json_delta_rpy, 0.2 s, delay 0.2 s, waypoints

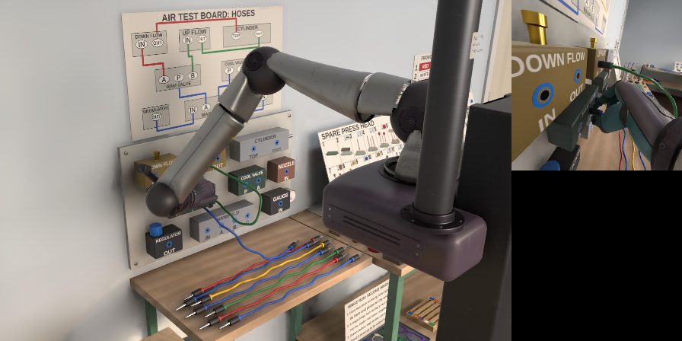R 639 92 1050, 59 -33 -74, 0 -91 40, 3, tips 10 36 123, 15 64 127, 7 45 63, -10 43 56, -22 42 51. Base. Camera -405 790 1604, 71 -61 -35, -66 -75 0

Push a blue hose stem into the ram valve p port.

{"arm": {"position": {"x": -44.7, "y": 16.5, "z": 22.3}, "rotation": {"roll": 0.1, "pitch": 0.2, "yaw": 0.4}, "grip": 0.11, "thumb": {"thumb_x": 3.0, "thumb_y": -8.0, "thumb_z": 0.0}, "index": {"index_x": 0.2, "index_y": 0.9, "index_z": -1.3}, "middle": {"middle_x": 0.0, "middle_y": -1.3, "middle_z": 8.7}, "ring": {"ring_x": 0.1, "ring_y": -2.5, "ring_z": 6.5}, "little": {"little_x": 0.0, "little_y": -2.0, "little_z": 5.0}}, "base": {"forward": -0.2, "left": -0.1, "turn_left": 0.0}}
